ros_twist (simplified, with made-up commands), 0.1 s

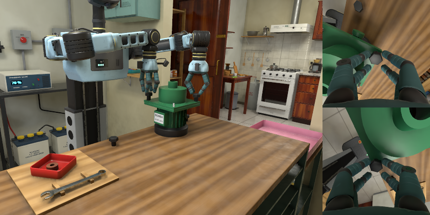R 386 19 1074, 0 1 -100, 91 -42 0, 22, tips 19 -19 131, 19 19 131, -19 19 131, -19 -19 131. L 547 158 1073, 0 0 -100, 93 37 0, 22, tips 19 19 131, 19 -19 131, -19 -20 131, -19 19 131. Base. Camera 1072 -701 1253, -63 74 -25, 76 65 3

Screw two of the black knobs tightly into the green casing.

right_twist: {linear: {x: 0.002, y: -0.004, z: -0.032}, angular: {x: 0.00, y: 0.00, z: 0.00}}
right_gripper: {position: 0.022}
right_thumb: {thumb_x: 0.000, thumb_y: 0.000, thumb_z: 0.000}
right_index: {index_x: 0.000, index_y: 0.000, index_z: 0.000}
right_middle: {middle_x: 0.000, middle_y: 0.000, middle_z: 0.000}
right_ring: {ring_x: 0.000, ring_y: 0.000, ring_z: 0.000}
left_twist: {linear: {x: -0.003, y: 0.002, z: -0.029}, angular: {x: 0.00, y: 0.00, z: 0.00}}
left_gripper: {position: 0.023}
left_thumb: {thumb_x: 0.000, thumb_y: 0.000, thumb_z: 0.000}
left_index: {index_x: 0.000, index_y: 0.000, index_z: 0.000}
left_middle: {middle_x: 0.000, middle_y: 0.000, middle_z: 0.000}
left_ring: {ring_x: 0.000, ring_y: 0.000, ring_z: 0.000}
cmd_vel: {linear: {x: 0.000, y: 0.000}, angular: {z: 0.00}}
